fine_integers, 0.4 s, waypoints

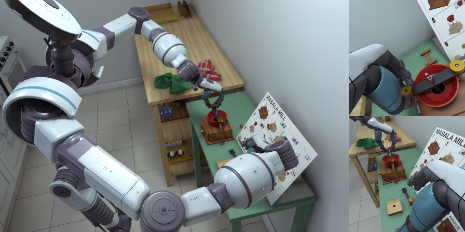R 676 -87 192, -54 19 -82, 34 94 0, 119, tips 21 -14 152, 30 130 154, 6 130 154. L 590 330 150, -1 2 -100, -96 -27 1, 18, tips 21 -38 153, 34 -76 155, 9 -76 154. Base. Camera 516 -918 1111, -8 77 -63, 99 2 -11
67568,-8713,19228,-4355,-25011,-1349,11900,2133,-1367,15188,2993,12965,15358,578,13031,15449,59004,33024,15049,-24965,18930,321,1755,2134,-3813,15288,3351,-7599,15478,899,-7617,15426,0,0,0

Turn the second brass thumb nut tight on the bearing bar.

67616,-8763,19156,-4351,-25003,-1343,11900,2124,-1353,15192,2996,12954,15362,572,13023,15453,58991,33017,15028,-17773,25945,65,361,2231,-5198,14886,3255,-6901,15253,820,-6919,15124,10,1,3
